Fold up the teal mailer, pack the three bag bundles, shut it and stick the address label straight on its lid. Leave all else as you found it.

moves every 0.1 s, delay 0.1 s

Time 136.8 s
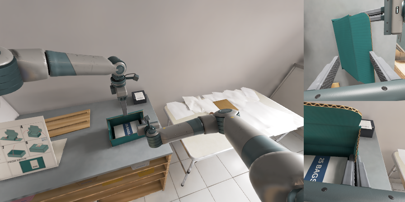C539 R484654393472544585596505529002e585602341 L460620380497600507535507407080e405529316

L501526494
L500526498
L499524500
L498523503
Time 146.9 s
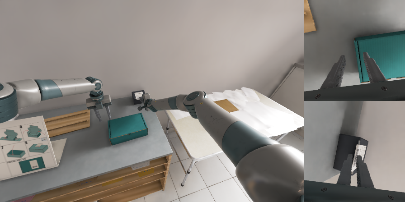C539 R476660459459541582482409536012e552585350 L424649386500600500594500533048e390551312

R500492498
R501498496
R501498497
R501497497
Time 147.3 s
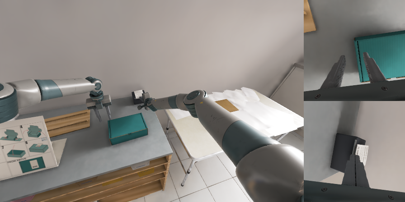C539 R476658460459540582483408536000e551584351 L424649386500600500594500533048e390552312

R501491496
R502481495
R504464490
R506452482
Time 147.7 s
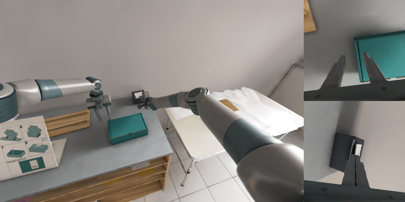C539 R476655459459540582482409536000e553582352 L424648386500600500594500533048e390551312

R506449467500499500500e534454508
R502456453e535458504
R497469441500498500500
R492480434500498500500
